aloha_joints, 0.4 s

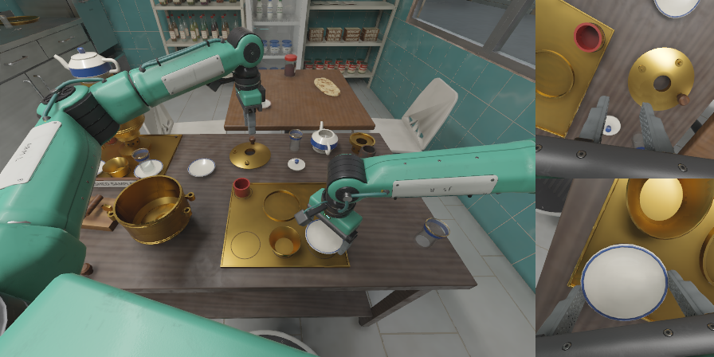R joints 100 25 -109 120 -90 73 -51, 442 -47 778, 1 0 -100, 58 82 0, 98. L joints 91 37 -79 86 89 -102 -8, 661 223 920, 1 1 -100, 84 55 1, 37. Torso joints 484. Base. Head 15 46. Camera 133 23 1276, 67 18 -72, 26 -96 0
[1.593, 0.652, -1.376, 1.496, 1.558, -1.781, -0.148, 0.34, 1.744, 0.431, -1.911, 2.090, -1.578, 1.266, -0.889, 0.89, 0.484, 0.000, 0.000, 0.000, 0.267, 0.800]

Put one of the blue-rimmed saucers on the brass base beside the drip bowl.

[1.593, 0.652, -1.376, 1.495, 1.558, -1.780, -0.149, 0.34, 1.735, 0.432, -1.913, 2.084, -1.583, 1.258, -0.891, 0.80, 0.484, 0.000, 0.000, 0.000, 0.266, 0.800]
